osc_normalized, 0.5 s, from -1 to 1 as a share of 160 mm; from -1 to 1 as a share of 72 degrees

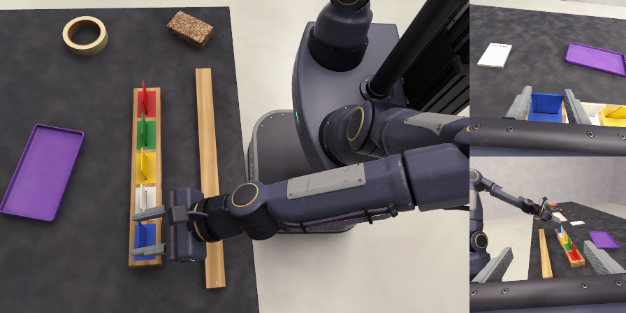R 441 -151 226, 4 100 -7, 100 -4 -3, 110. L 527 404 105, 84 5 -54, 5 -100 0, 49. Camera 410 533 764, -7 -38 -92, -100 2 6

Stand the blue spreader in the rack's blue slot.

[0.000, 0.000, 0.000, 0.000, 0.000, 0.000, -1.00, 0.001, -0.002, -0.074, 0.000, 0.000, 0.000, 0.22]
